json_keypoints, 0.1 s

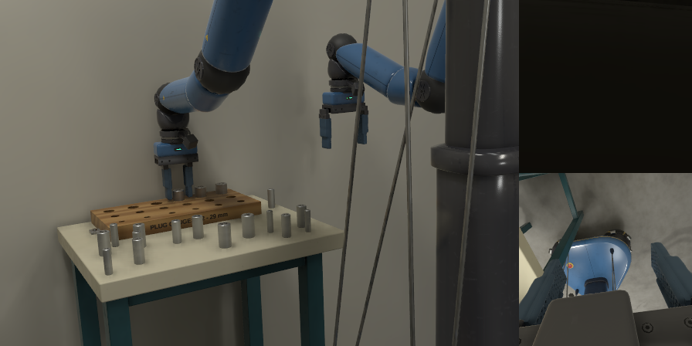R 526 -182 140, 0 0 -100, 0 -100 0, 94. L 637 218 48, 0 0 -100, -9 -100 0, 38. Base. Camera -715 649 358, 89 -42 -19, -44 -90 -5
{"right": {"points": [525.5, -182.3, 260.2, 525.5, -125.3, 140.2, 525.5, -239.3, 140.2]}, "left": {"points": [636.5, 217.3, 167.9, 634.3, 188.5, 47.8, 639.3, 246.6, 48.0]}, "base": [0.0, 0.0, 0.000]}

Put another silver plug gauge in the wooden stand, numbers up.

{"right": {"points": [525.6, -182.4, 260.1, 525.6, -125.4, 140.1, 525.6, -239.4, 140.1]}, "left": {"points": [636.5, 217.1, 167.7, 634.3, 188.4, 47.6, 639.3, 246.4, 47.8]}, "base": [-0.1, 0.0, 0.000]}
